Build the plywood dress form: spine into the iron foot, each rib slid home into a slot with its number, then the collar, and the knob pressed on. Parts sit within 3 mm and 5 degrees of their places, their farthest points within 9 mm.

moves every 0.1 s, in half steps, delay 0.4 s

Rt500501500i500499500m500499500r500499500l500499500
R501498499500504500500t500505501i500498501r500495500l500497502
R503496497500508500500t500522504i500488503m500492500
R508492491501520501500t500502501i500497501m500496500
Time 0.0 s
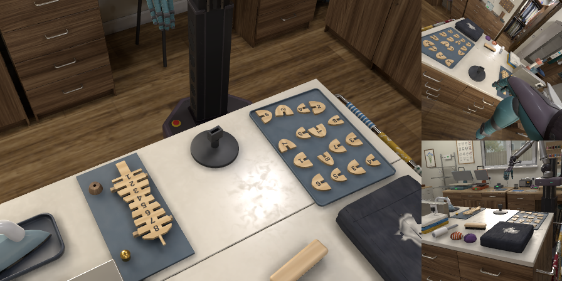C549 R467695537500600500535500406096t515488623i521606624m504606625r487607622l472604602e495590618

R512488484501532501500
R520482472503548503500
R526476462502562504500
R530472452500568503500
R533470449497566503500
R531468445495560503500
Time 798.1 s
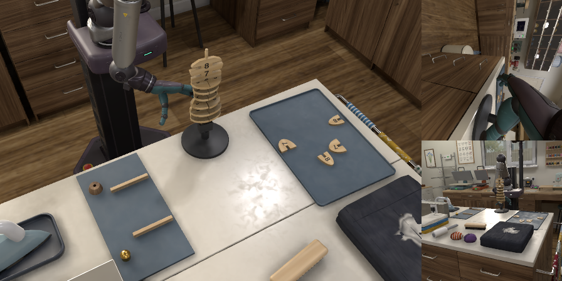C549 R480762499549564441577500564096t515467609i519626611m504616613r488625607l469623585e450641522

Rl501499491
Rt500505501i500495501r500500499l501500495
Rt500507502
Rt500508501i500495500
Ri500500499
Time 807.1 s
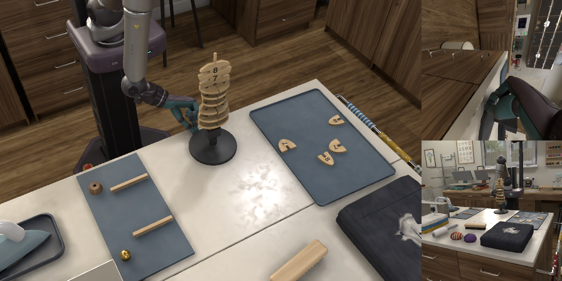C549 R490767489549565442577500564000t519539625i517549625m506543570r490541561l478540556e456647518

Rt497509497i501496498r500500502
R509504484t498513496i502492497m500500499r500500499l500501500
R504504490t499521492i503483493m500500497r500500497l500500498
R499502499l501500498
R492492509i502483493m500500497r500500497l501501498
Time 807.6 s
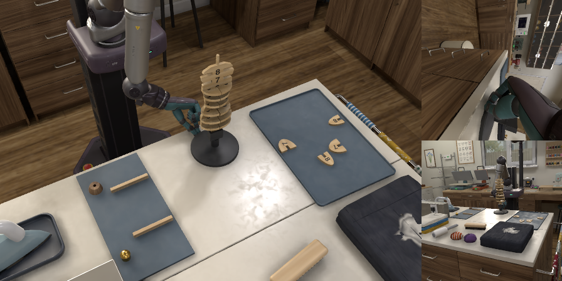C549 R491768487549565442577500564000t518539625i517549625m506543571r490540563l479539557e456647518

R487478515t499505499i500497499m500500497r500501498l500501498
R484462518t498503499i499499500m501500500r500501501l499500500
R482452517t499504499m500500503r500500503l500499502
R488456513t500516494i502486495m500500503r500500502
R491466510t501519493i503482493m500500498r499500498l500501499
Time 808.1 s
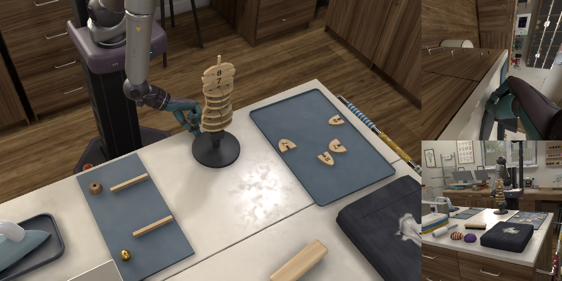C549 R491768487549564441577500564000t517541625i518550625m506544568r490541560l479540555e456647518

Rt501516494i503484494l501501498
Rt500502499i500499500l500501498
Rt500500499i499501500m500500502r500500502l500500501
Rt499502499m500500504r500500504l500499503
Rt499505498i500498499
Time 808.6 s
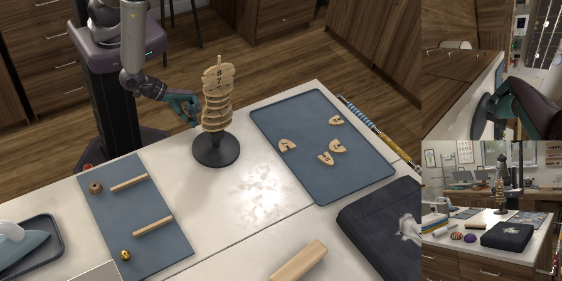C549 R489760489549564441577500564000t515541625i518550625m506544568r490541561l478540555e452641523

R497498500t500504499i500499500m500500502
Rt500503499i500501500m500500502l501500501
Rt500504499i500501500r500499501
Rt500505498i500498499m499500500r500499500
Rt500503499i500501500
Ri500501500m500500501r500500501
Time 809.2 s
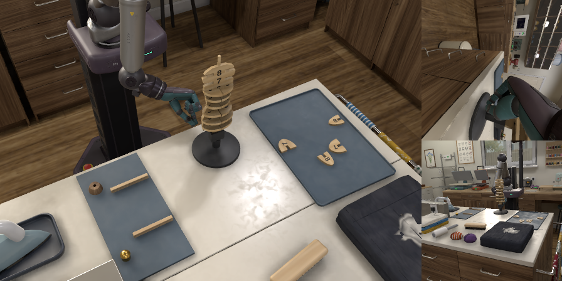C549 R489760489549564441577500564000t515539625i517550625m507543571r490541564l478539557e451640524

Rt500504499i500501500m500500501r500500501
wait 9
Rt500503498i500502500
hold
Rt500504499i500501500
Rt500506498i500499499m500500498r500500498l500500499
Rl500500498
R502496504501498501500t500500499i500505501l500500499
R509490508502498504500t500484501i498522503m500500501r500500501l500500501
R525480514503492511500t500471501i498533503m500500503r500500502
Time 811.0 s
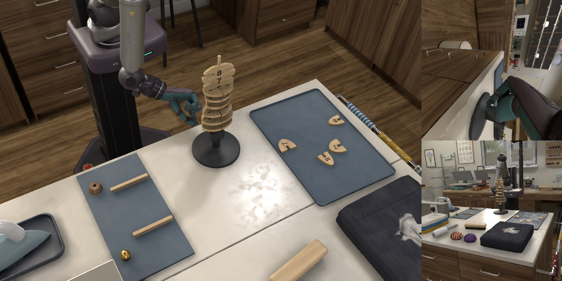C549 R489759489549564441577500564000t515538624i518549625m506543573r490540565l479539558e451640524

R539468522504488520500t500471500i498532501r500500502l500500502
R554460527506486524500i499523497r500500502
R560454527506486527500t500493499
R554458521504488522500i500506497l501500501
R542464513504492517500i500502499
R526476507t501501500
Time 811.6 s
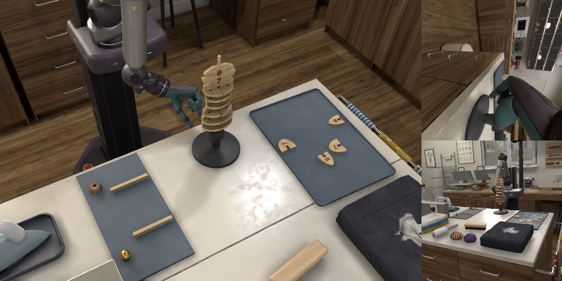C549 R491758491548567444575503567031t514513625i516575629m506543573r490540565l478539558e450637529

hold
Rt500501500
Ri500499499
hold
Ri500499500
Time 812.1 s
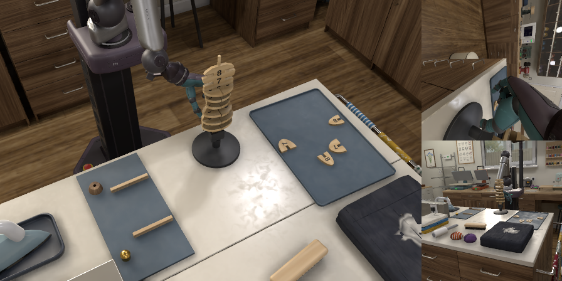C549 R501751495542575449569510572044t515506624i515587626m506543574r490540566l479539560e447631541

hold
B502504500
B506512500
B511524500
B516536500
B521546500
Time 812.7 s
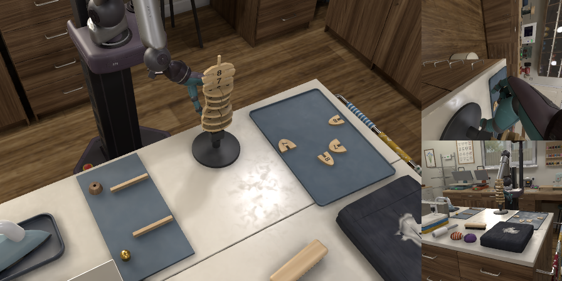C549 R502750495541576449569511572043t515507624i515586625m506543574r490540566l479539560e447631541

B524554500
B526558500
B527561501
B528561501
B527559500
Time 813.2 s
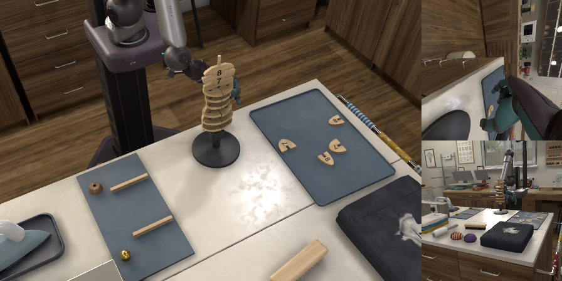C549 R519750497542576450569510572043t515507624i515586625m506543574r490540566l479539560e462631542

B525553500
B521546500
R494496500500500500500 B517538500
R494498500 B512528500
B507517500
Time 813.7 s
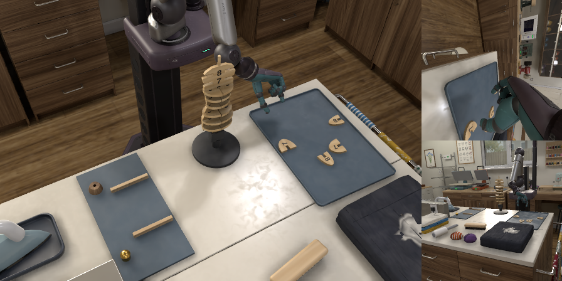C549 R554750500541576450568511572043t515507624i515586625m506543574r490540566l479539560e496631546

hold
hold
hold
hold
hold
